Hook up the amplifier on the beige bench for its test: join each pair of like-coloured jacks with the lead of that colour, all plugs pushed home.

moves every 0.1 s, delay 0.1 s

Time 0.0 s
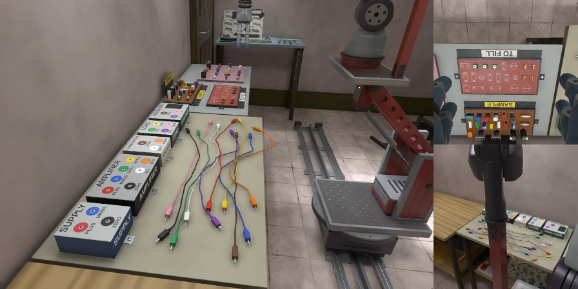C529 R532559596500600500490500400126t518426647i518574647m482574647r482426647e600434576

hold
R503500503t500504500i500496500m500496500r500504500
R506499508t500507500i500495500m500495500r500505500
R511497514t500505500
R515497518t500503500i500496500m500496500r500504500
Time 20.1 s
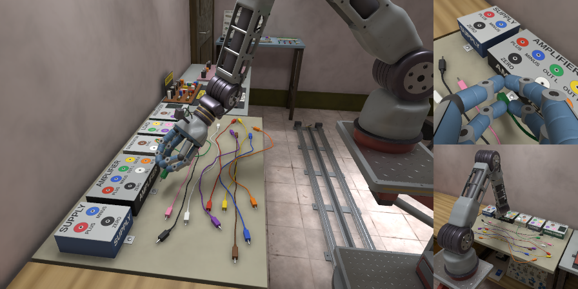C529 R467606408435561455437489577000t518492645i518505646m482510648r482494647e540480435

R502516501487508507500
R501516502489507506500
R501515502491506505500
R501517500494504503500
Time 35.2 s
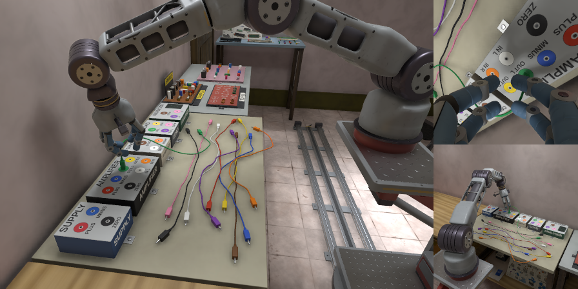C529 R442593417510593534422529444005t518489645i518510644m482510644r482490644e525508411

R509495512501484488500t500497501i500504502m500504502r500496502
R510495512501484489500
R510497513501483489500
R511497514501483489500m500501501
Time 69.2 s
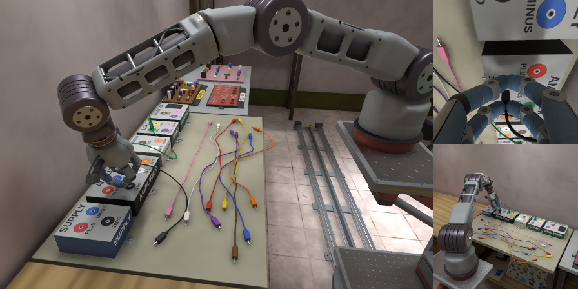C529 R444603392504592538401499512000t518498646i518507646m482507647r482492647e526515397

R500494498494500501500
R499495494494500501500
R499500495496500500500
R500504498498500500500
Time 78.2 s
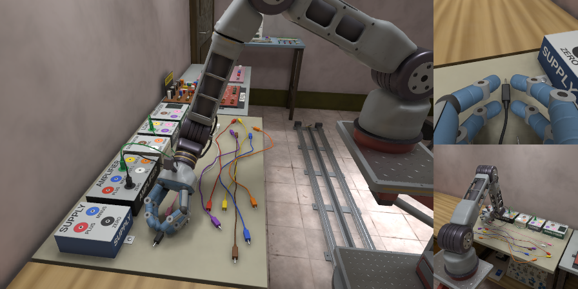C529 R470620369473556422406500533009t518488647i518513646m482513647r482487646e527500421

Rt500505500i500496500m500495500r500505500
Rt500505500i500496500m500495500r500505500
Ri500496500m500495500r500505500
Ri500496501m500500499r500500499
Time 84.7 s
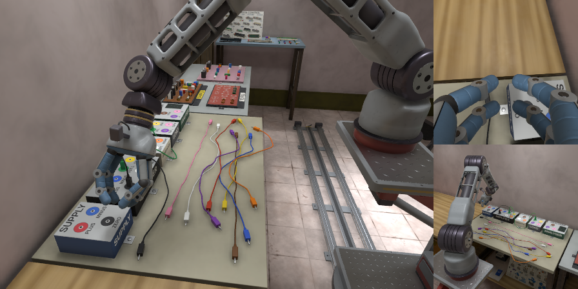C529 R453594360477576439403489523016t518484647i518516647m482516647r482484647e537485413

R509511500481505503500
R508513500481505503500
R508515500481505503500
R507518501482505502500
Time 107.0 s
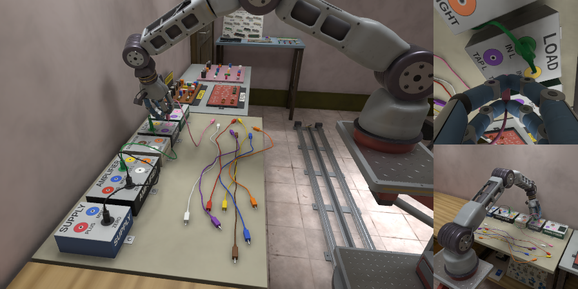C529 R454601485518592534411500546000t518498646i518507648m482507648r482493648e527503447

R500506500
R500506500
R500507500
R500507500m500451458
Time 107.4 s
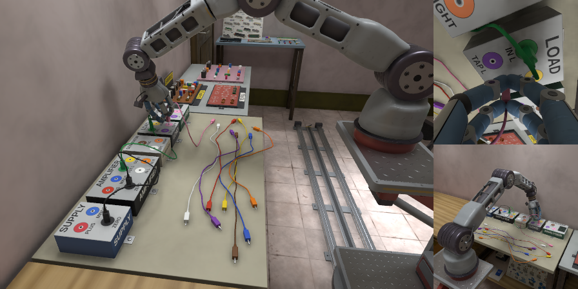C529 R454603484518592534411500546000t518498646i518507648m482507648r482493648e526504447

hold
hold
R500506502
R501509502
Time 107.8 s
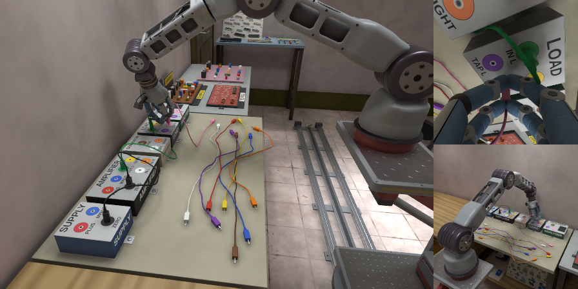C529 R454604484518592534411500546000t518498646i518507648m482507648r482493648e526504447

R501511502
R502512502
R502514503
R502515503
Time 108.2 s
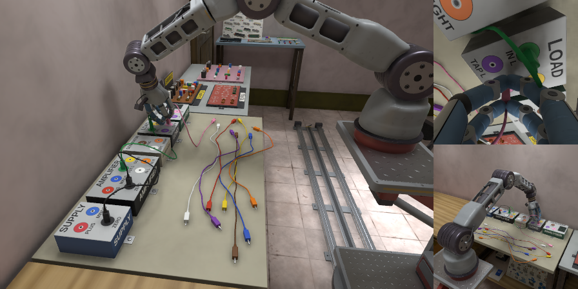C529 R454605484518592535411500546000t518498646i518507648m482507648r482493648e526505447

R502516503
R502517503
R502517502
R502516501
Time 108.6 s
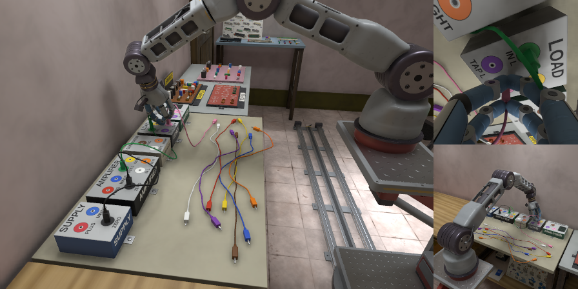C529 R455606485518592535411500546000t518498646i518507648m482507648r482493648e526505447

hold
R500513501
R501513502
R502513503
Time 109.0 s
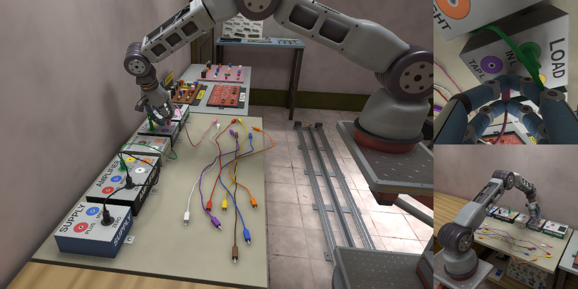C529 R455606485518592535411500546000t518498646i518507648m482507648r482493648e526506447

R501509502
R500505501
R500504501
hold
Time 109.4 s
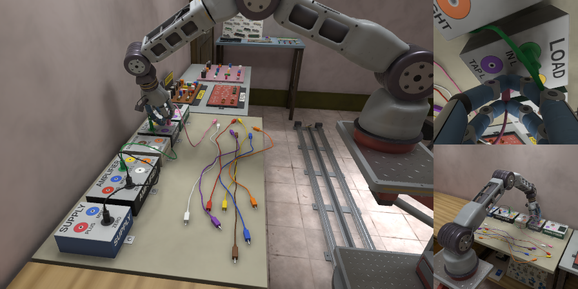C529 R455606485518592535411500546000t518498646i518507648m482507648r482493648e526505448

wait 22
R500503501t500531477i500453461m500453461r500547460
R500502501t500517488i500469479m500469478r500532478
R500501501t500495498i500496495m500495494r500505494
Rt500485501i500511499m500510499r500490499
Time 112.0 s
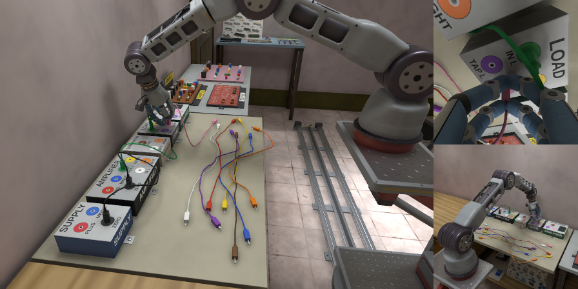C529 R455606485518592534411500546000t518496646i518506646m482507647r482492647e526505448

R500499500t500486501m500512499r500489499
R500495500m500512500r500488500
R500489500t500496500m500506501r500494500
R500481500m500501501r500499500
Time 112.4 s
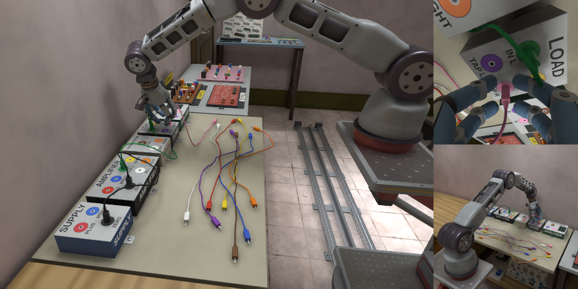C529 R455604485518592534411500546019t518482647i518517646m482519646r482481646e526504448

R500471499500499499500
R500465498499497498500
R501466498496493495500
R502469498493488491500
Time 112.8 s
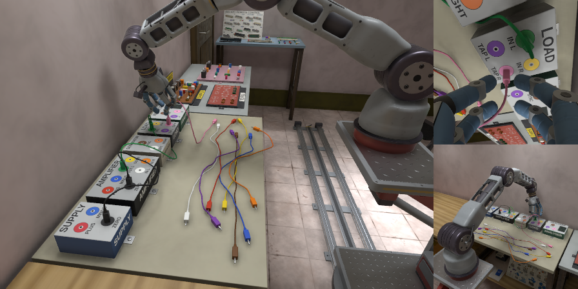C529 R455591484519592533409504541020t518482646i518518647m482518647r482482646e529498447

R503475499492486489500
R504479499492485489500t500501500i500498500m500498500r500501500
R505483501492485489500t500502500i500497499m500496499r500503500
R506485501492485489500t500511496i500484494m500484494r500515495
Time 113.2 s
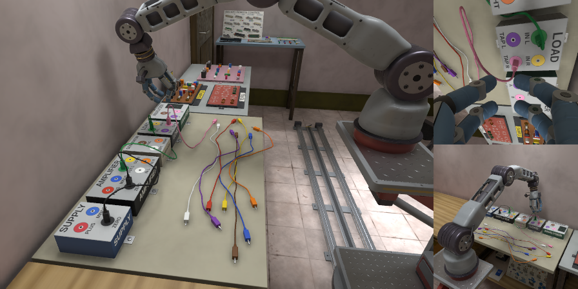C529 R457582484527592527405522520018t518483646i518516646m482517647r482482646e529499449

R507487502492485489500t500502500i500499500m500499500r500502500
R508489503492485489500t500506498i500492497m500491497r500508497
R508491504492485489500t500496502i500507503m500507503r500494503
R509492504492485489500
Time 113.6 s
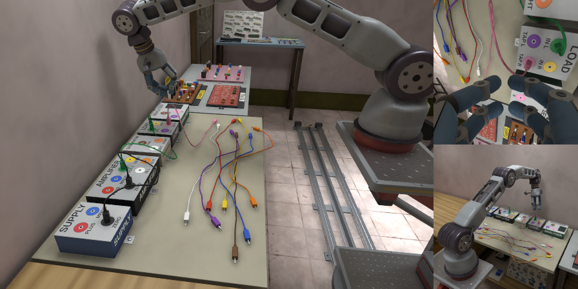C529 R460577485535590524407537496005t518489645i518509644m482509644r482490644e528501450

R509493504492485489500
R509494505492485489500t500498501
R510495506492485489500r500499500
R511495506492485489500
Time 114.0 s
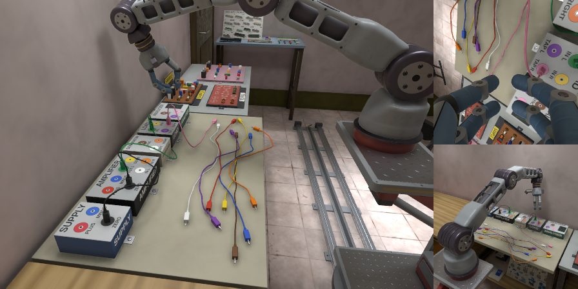C529 R464574487544587522417549472015t518485647i518515646m482515647r482485647e527504452

R511496507493485489500
R511498508493485489500
R512499508492485488500
R512500509492485488500
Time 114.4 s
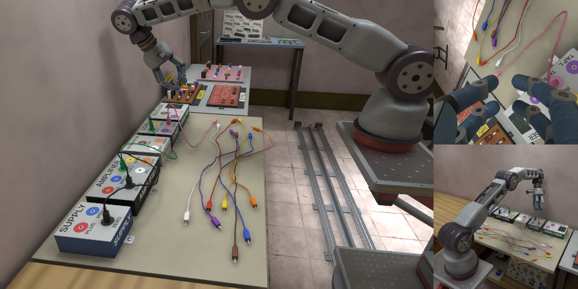C529 R469573490552582523434556450015t518484647i518515647m482516647r482484647e527506453

R512500509492485489500
R512500510492485489500
R513501510492485489500
R513504510492485489500
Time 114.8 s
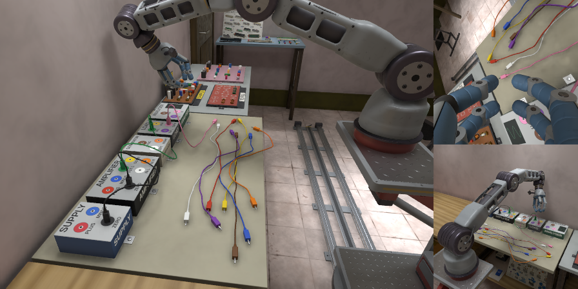C529 R474573494560576526456558432015t518484647i518515647m482516647r482484647e527507454

R514503511493485490500
R513505511492485489500
R514505512492485489500
R513508512492485489500
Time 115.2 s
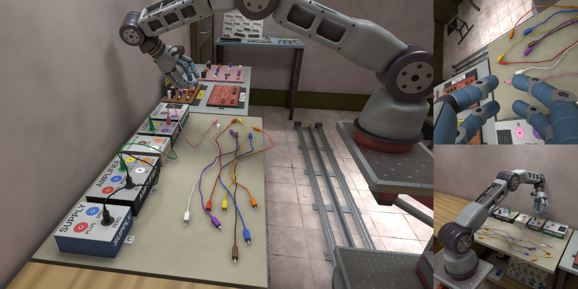C529 R480575499565569532481555419015t518484647i518515647m482516647r482484647e527506455

R514507512492485489500
R514509513492484489500
R515510513492484490500
R515511513492485490500
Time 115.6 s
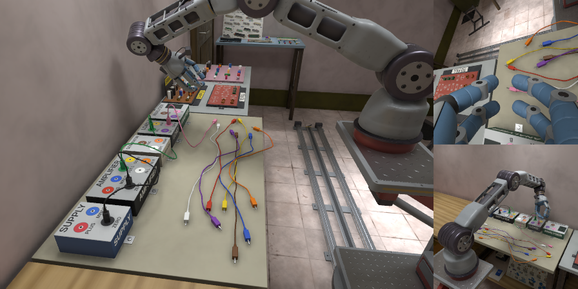C529 R486578504567563539508546411015t518484647i518515647m482516647r482484647e528504456

R514513513493485489500
R514515514493485489500
R514517513492485489500
R514519513492485489500
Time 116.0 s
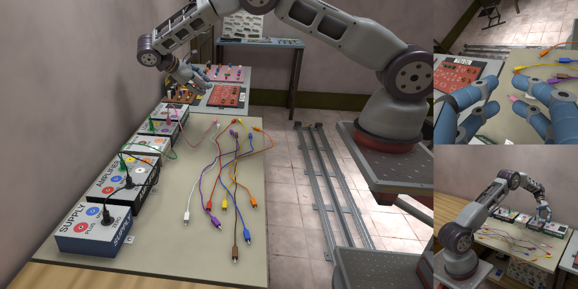C529 R492584510567557546533533411015t518484647i518515647m482516647r482484647e529503457

R514523513492485489500
R513525513492485490500
R512529512492485490500
R511532511492485490500
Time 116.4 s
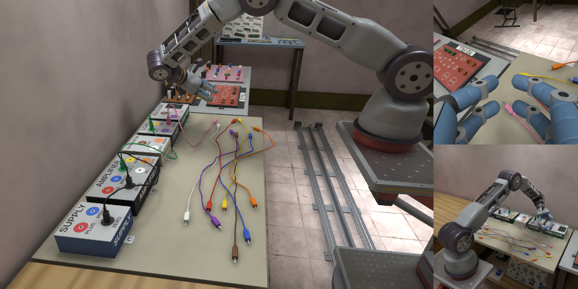C529 R497594516565553554555517418015t518484647i518515647m482516647r482484647e529505459

R509535509493486490500
R507534507494489492500
R503529504496491494500
R502523502497494496500
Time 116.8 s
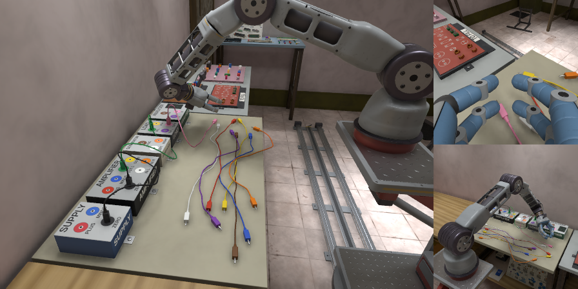C529 R500607519562550560569502428015t518484647i518515647m482516647r482484647e527511460

R500513500
R500506500499499499500
hold
hold
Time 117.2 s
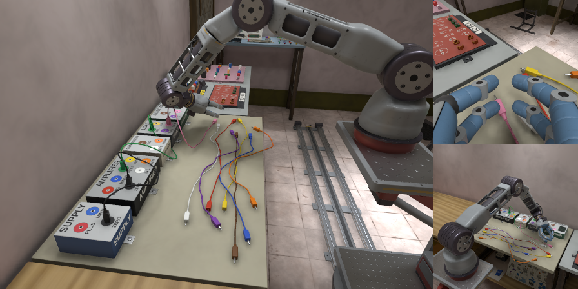C529 R500611519561550561571499430015t518484647i518515647m482516647r482484647e526514460

R500496500501497501500t500499500i500502500m500501500r500499500
R500492500501494500500t500498500m500502500r500498500
R500488499502490500500
R501490500502487499500
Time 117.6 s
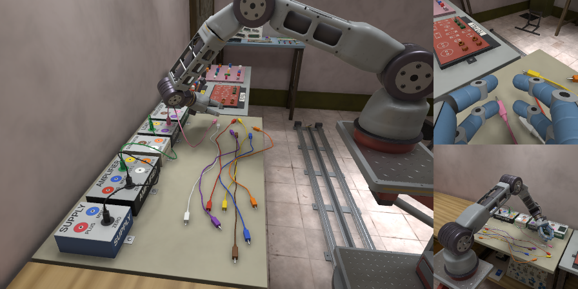C529 R500608519556549567576500435018t518483647i518517647m482517647r482483647e527509458

R501489500503484500500
R501491500504482499500
R501493500504481499500
R501495500504480499500
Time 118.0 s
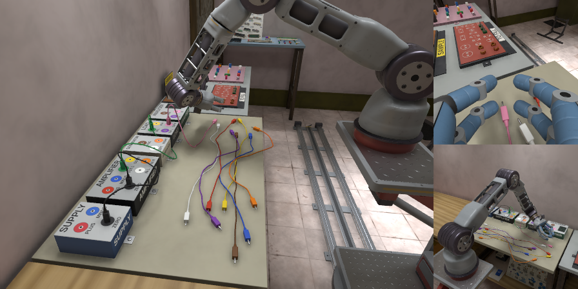C529 R500605520539545581590502456019t518482647i518517647m482517647r482482647e529500454

R501497501503480500500
R501498500503480500500
R501500501504480499500
R501501501504480499500
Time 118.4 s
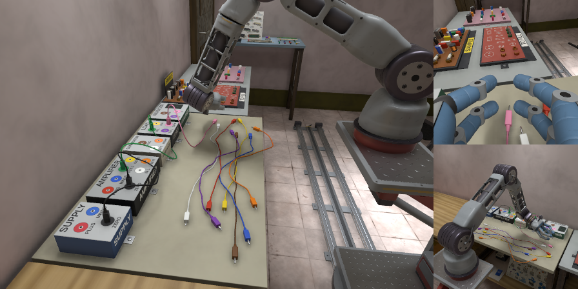C529 R499603520514540590598503483019t518482647i518517647m482517647r482482647e532494452

R501503502504481499500
R502504502504481499500
R502507501504480499500
R502509501503481499500
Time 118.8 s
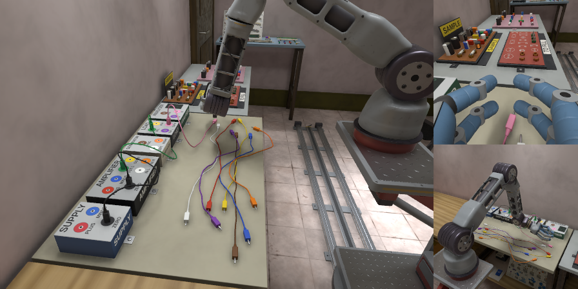C529 R499605521489535593599502511019t518482647i518517647m482517647r482482647e533493454

R501511501503483500500
R501512501503485500500
R501511500502488500500
R501510501502491500500
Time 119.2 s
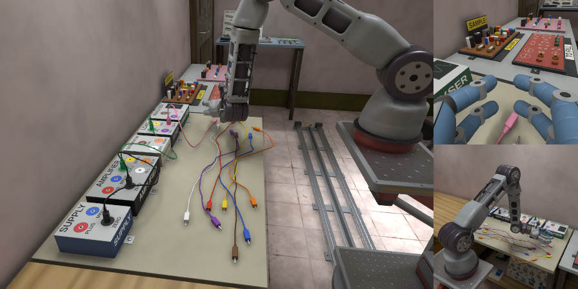C529 R499609521470532590595501531019t518482647i518517647m482517647r482482647e533496459

R500507500501495500500
hold
hold
hold
R500493499500502500500t500502500i500498500m500498500r500502500
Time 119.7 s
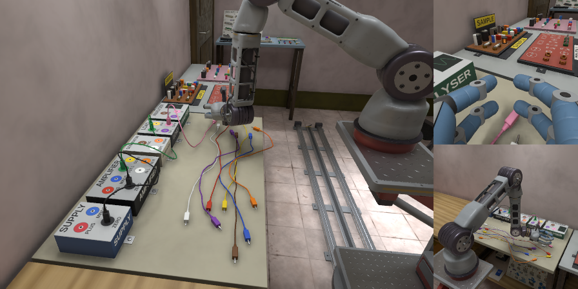C529 R499611521466531589593500536019t518482647i518517647m482517647r482482647e532498460

R501486498500504500500t500504499i500496499m500495499r500505499
R502482494500507500500t500513495i500482493m500481493r500519493
R503484491500510500500t500502500i500498500m500498500r500502500
R503487487500513500500t500507497i500490496m500490496r500510496
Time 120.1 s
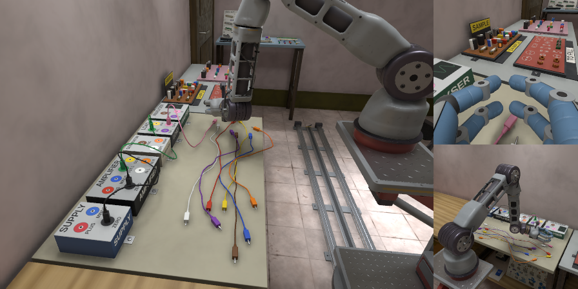C529 R500605519474531592596500527000t518491644i518507643m482507644r482493644e534493456

R504492485500514500500t500495503i500507504m500507503r500493503
R505498483500515499500t500496502
R505504483500515499500t500495502i500507503
R504511485500514500500
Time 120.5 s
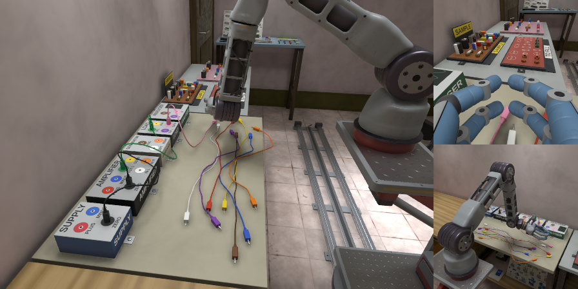C529 R502604512493531595600500507010t518487647i518513647m482513646r482487646e532493447

R503515489500512500500
R502517494500509500500
R501516497500506500500
R500510499
